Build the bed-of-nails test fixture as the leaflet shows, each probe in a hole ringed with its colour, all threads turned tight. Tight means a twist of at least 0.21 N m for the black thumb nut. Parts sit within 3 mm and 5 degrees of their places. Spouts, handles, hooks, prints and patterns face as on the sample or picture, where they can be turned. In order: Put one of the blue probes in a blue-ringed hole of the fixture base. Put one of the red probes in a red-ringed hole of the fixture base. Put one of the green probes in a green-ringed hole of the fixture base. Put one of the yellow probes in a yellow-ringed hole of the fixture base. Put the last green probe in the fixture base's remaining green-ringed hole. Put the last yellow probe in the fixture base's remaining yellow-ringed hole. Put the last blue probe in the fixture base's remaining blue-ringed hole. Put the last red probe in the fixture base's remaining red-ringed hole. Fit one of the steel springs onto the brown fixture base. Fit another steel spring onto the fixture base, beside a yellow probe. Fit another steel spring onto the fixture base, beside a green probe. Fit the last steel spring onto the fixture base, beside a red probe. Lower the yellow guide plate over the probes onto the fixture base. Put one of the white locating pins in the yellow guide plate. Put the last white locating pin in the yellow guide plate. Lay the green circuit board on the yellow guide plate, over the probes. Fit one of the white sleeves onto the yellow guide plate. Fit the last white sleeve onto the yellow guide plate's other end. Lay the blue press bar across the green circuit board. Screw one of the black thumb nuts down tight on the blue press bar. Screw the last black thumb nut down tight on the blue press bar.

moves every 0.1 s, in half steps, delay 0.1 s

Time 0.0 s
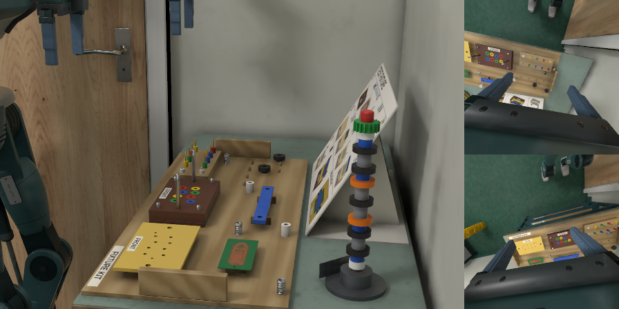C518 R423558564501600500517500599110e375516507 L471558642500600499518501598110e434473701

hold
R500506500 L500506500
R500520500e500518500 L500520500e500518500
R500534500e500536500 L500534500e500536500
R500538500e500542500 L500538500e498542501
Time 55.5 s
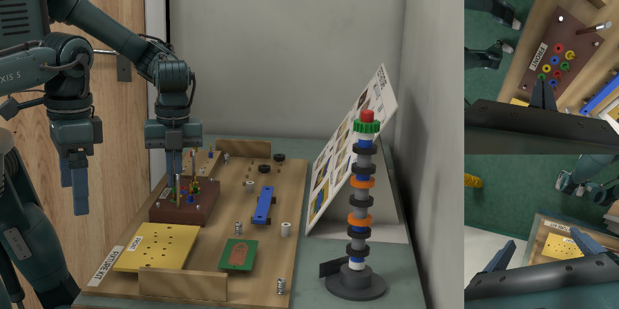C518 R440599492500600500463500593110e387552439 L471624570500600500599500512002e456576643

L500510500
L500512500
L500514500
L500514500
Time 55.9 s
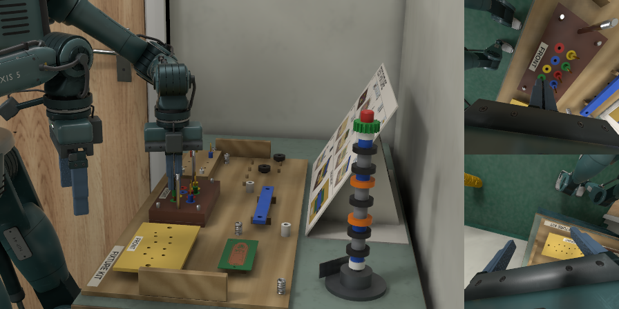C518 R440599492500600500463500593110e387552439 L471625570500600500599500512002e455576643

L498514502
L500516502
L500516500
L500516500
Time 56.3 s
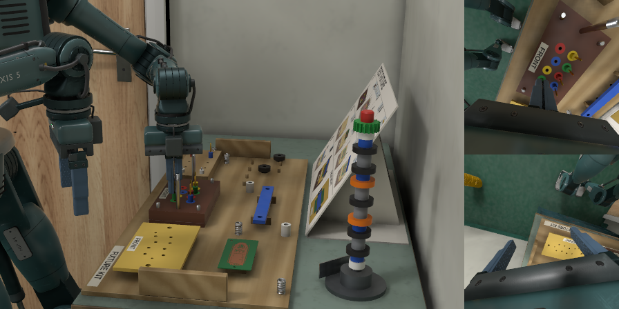C518 R440599492500600500463500593110e387552439 L471627570500600500599500512002e455577643

hold
L498504502
L498502502
hold
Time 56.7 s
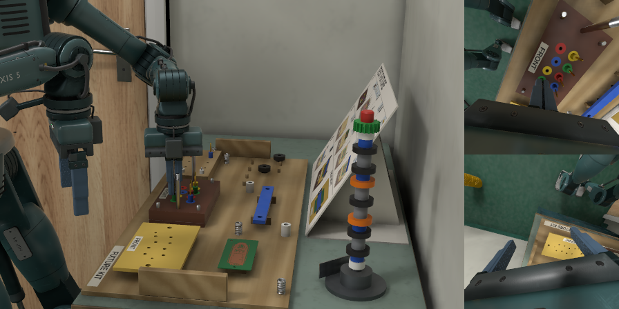C518 R440599492500600500463500593110e387552439 L471628570500600500599500512002e455577643

L500500500
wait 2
L500500502500500500510
L500500502500500500508
L500500500
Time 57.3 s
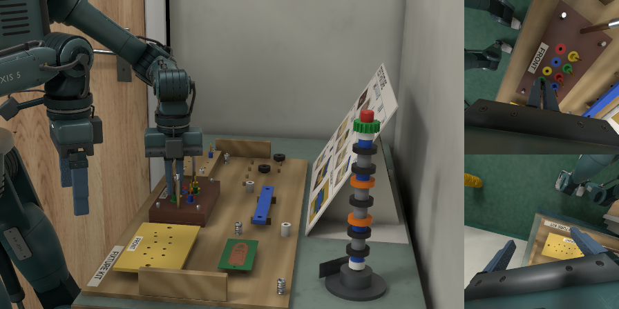C518 R440599492500600500463500593110e387552439 L471628570500600500599500512010e455577644

hold
L500494500
L500480502
L499470518500500500506
L496466544
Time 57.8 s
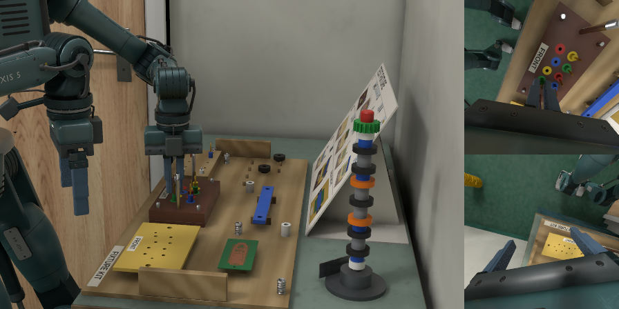C518 R440599492500600500463500593110e387552439 L471625570500600499599500512010e455576645

L495472568
L493488584
L494498590
L496502592
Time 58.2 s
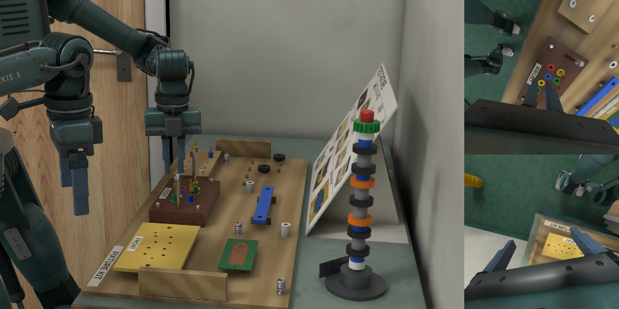C518 R440599492500600500463500593110e387552439 L470620587501600499599499512016e450572662

L500502594
L508500594
L512498592
L514498594
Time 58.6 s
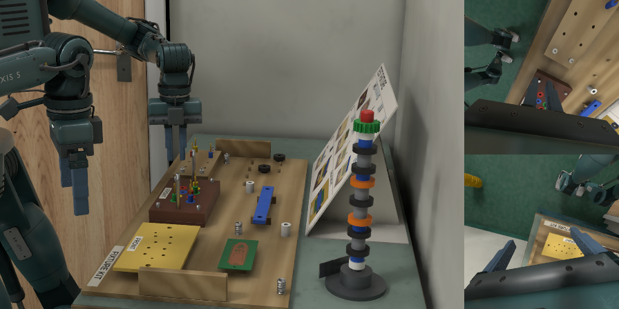C518 R440599492500600500463500593110e387552439 L470620607501600500599499512016e441565679

L514500592
L514500594
L514502594
L516502591
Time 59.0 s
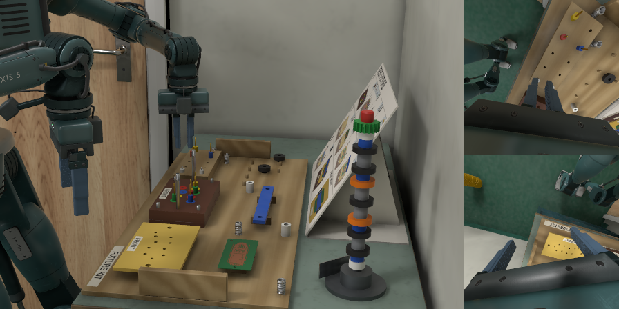C518 R440599492500600500463500593110e387552439 L473620628500600500599500512016e430555691

L514500592
L514500592
L513506582
L509518564
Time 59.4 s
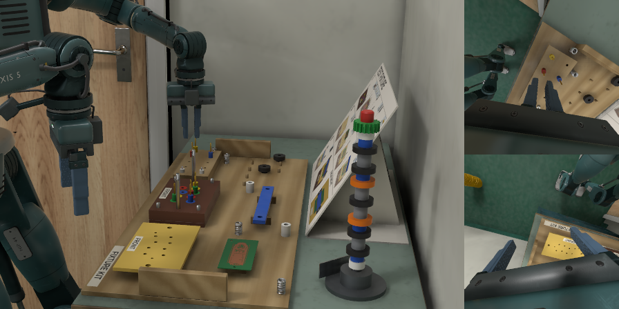C518 R440599492500600500463500593110e387552439 L477621650500600500599500512016e422546698

L506526540
L503526518
L500520504
hold
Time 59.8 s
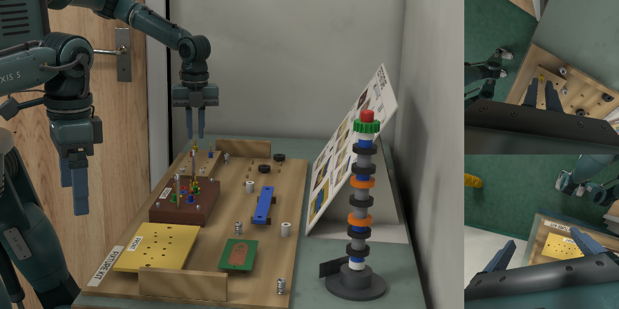C518 R440599492500600500463500593110e387552439 L477626656500600500599500512016e421546698

hold
hold
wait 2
L500508500
L500514498
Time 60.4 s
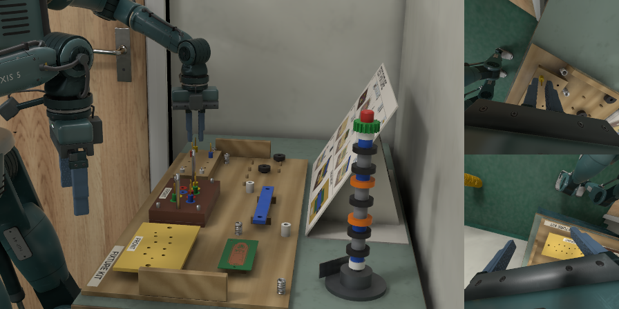C518 R440599492500600500463500593110e387552439 L478626656500600500599500512016e421546698

L500516498
L500514500
hold
hold
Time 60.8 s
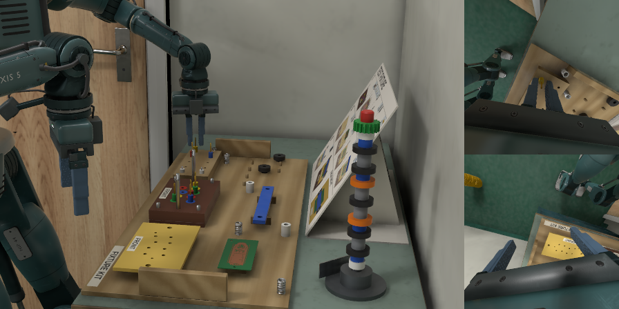C518 R440599492500600500463500593110e387552439 L477629655500600500599500512016e421548698

L500500498500500500484
hold
L500500500
hold
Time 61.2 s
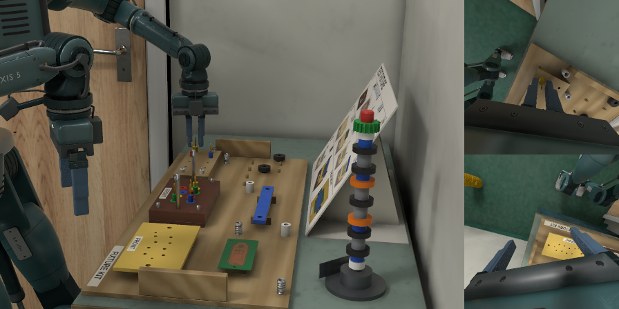C518 R440599492500600500463500593110e387552439 L477630655500600500599500512016e421548698

hold
hold
hold
hold
hold
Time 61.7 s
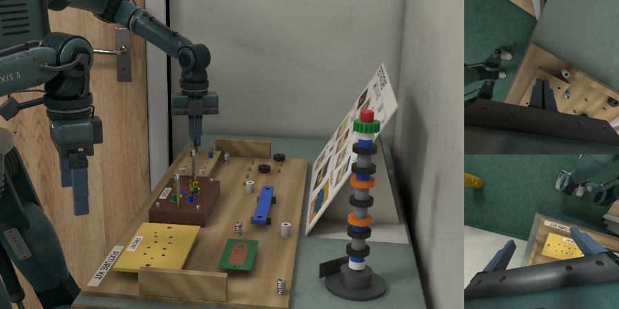C518 R440599492500600500463500593110e387552439 L477630655500600500599500512002e421548698

hold
L500482500
L500462500
L500440498
L500430492
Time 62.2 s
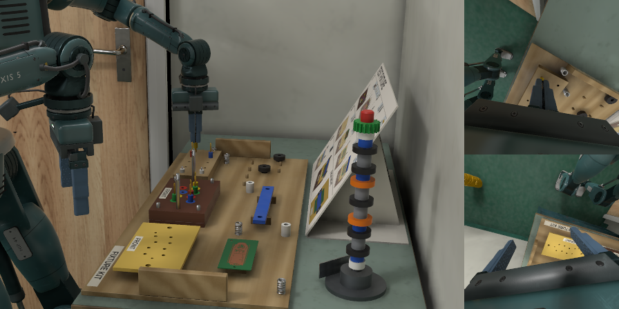C518 R440599492500600500463500593110e387552439 L477624655500600500599500512002e420544699

L497446464
L495472434e528516487
L497490414e545532474
L494498402
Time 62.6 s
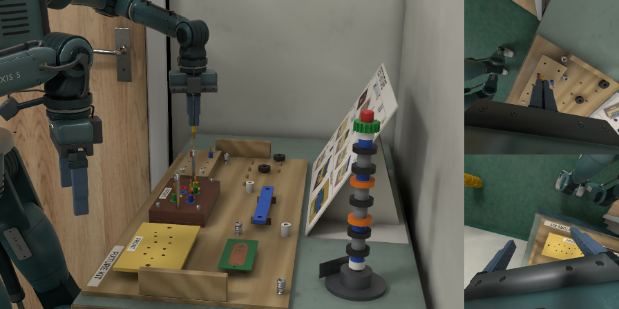C518 R440599492500600500463500593110e387552439 L477614645501600500599499512002e425547696

L492502398
L494500398
L494500398
L492500398
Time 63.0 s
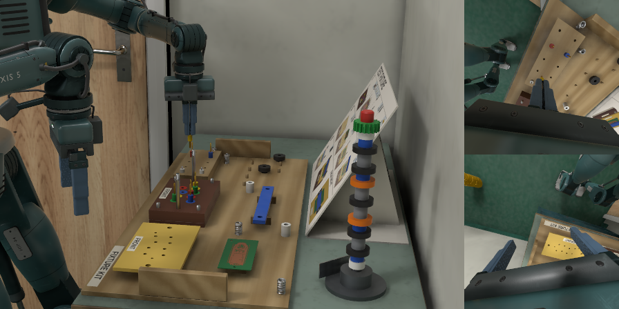C518 R440599492500600500463500593110e387552439 L475614623500600500599500512002e438558685

L492500400
L494500398
L492502398
L492502398e549524414
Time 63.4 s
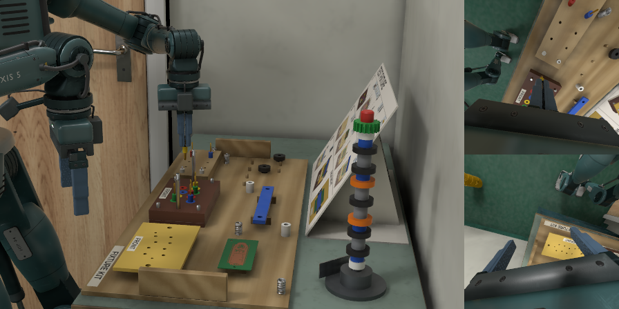C518 R440599492500600500463500593110e387552439 L473614597500600500599500512002e449567668

L494500402
L492502410
L493514432
L496526458
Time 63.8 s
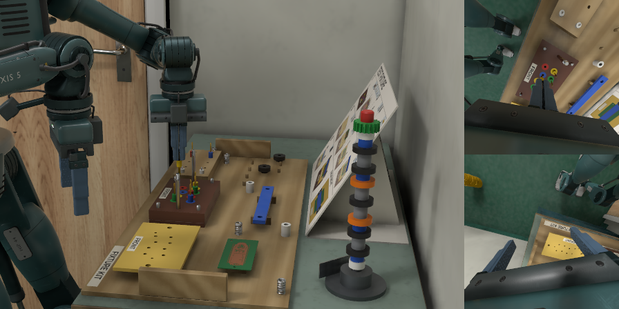C518 R440599492500600500463500593110e387552439 L472615579500600500599500512002e456571651

L499530480
L500526494
L500518500
L500510502
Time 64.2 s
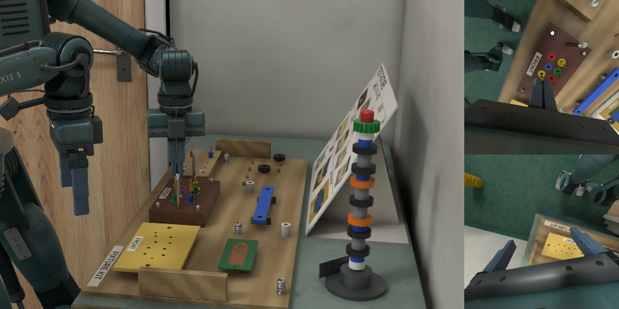C518 R440599492500600500463500593110e387552439 L472621575500600500599500512002e456573649

hold
L500502500
hold
hold
L500500500
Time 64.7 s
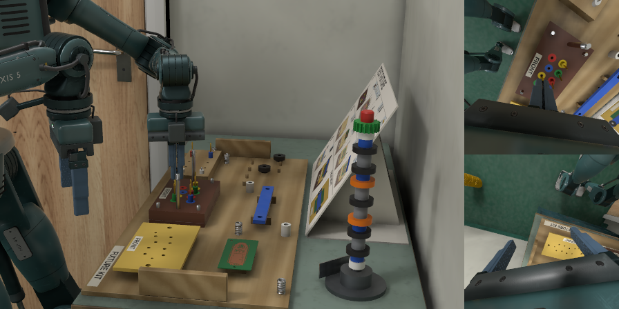C518 R440599492500600500463500593110e387552439 L472622576500600500599500512002e455573649

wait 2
L500502500
L500506500
L500508500
L500508500
L500510500
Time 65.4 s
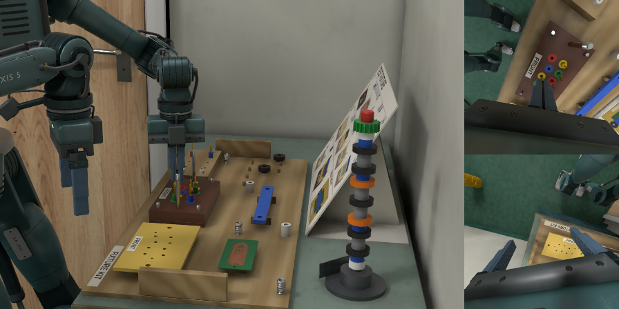C518 R440599492500600500463500593110e387552439 L472623576500600500599500512002e455574649

L500510500
L500510500
L500512500
L500512500
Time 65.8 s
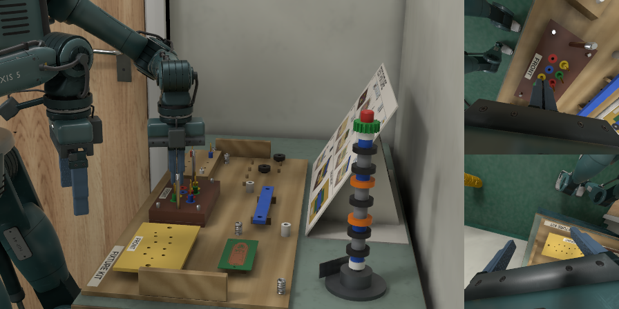C518 R440599492500600500463500593110e387552439 L472625576500600500599500512002e455575649

L500512500
L500514500
L500516500
L500516500
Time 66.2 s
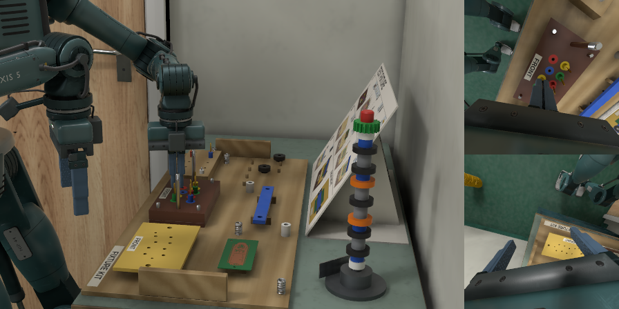C518 R440599492500600500463500593110e387552439 L472627576500600500599500512002e454575649

L500514500
hold
L500504500
L500500500
hold
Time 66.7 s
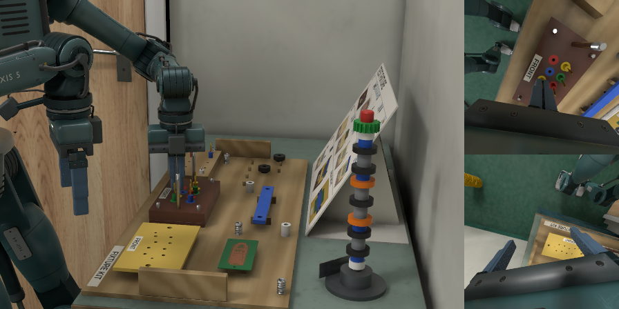C518 R440599492500600500463500593110e387552439 L472628576500600500599500512002e454575649

hold
L500500500500500500510
L500500500500500500508
hold
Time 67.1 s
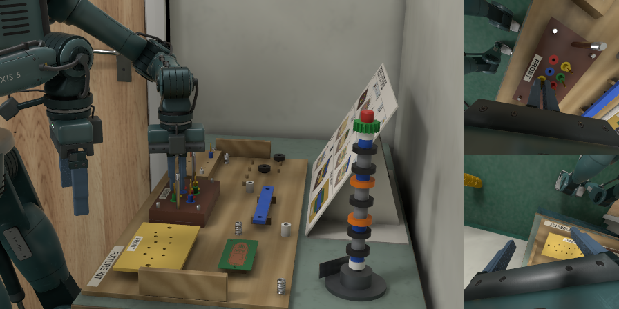C518 R440599492500600500463500593110e387552439 L472628576500600500599500512010e454575649

hold
L500492502
L500474502
L503452514500500500506
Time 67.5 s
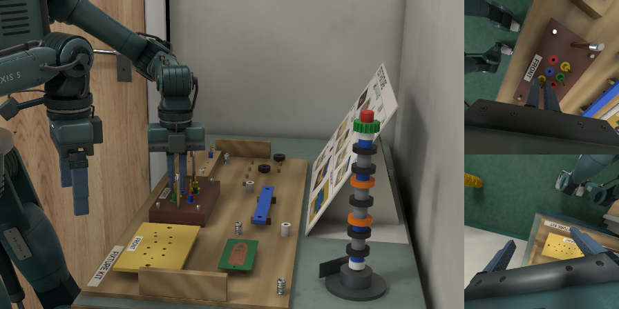C518 R440599492500600500463500593110e387552439 L472625576500600500599500512010e455575649

L507434532
L512436556
L519458579
L522480593
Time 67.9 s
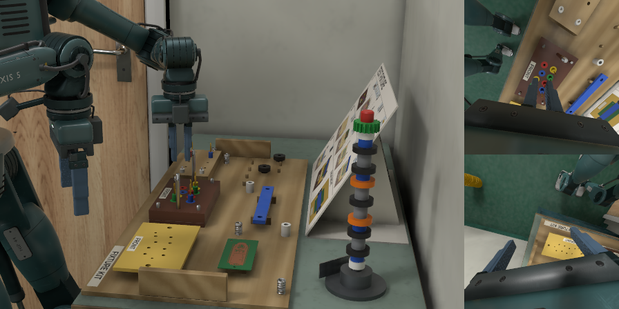C518 R440599492500600500463500593110e387552439 L475612590500600500599500512016e454568660

L520494597
L522500599
L524500599
L524500601
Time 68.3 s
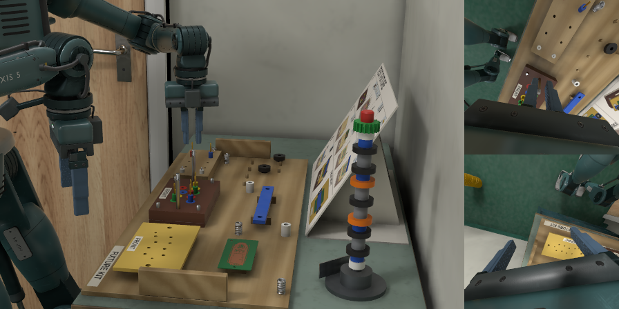C518 R440599492500600500463500593110e387552439 L480612610500600500599500512016e445562677

L522500601
L522502599
L522504597
L520516589
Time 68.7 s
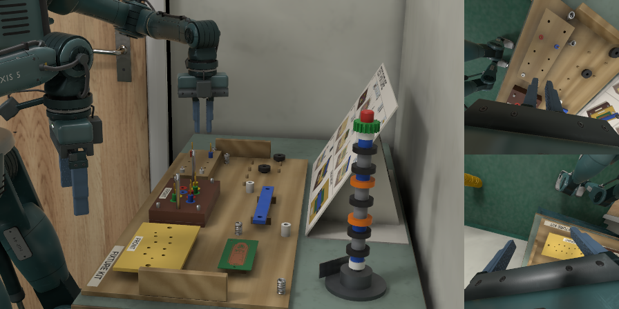C518 R440599492500600500463500593110e387552439 L484612632500600500599500512016e435554689

L515530569
L510542548
L507550530
L503548516
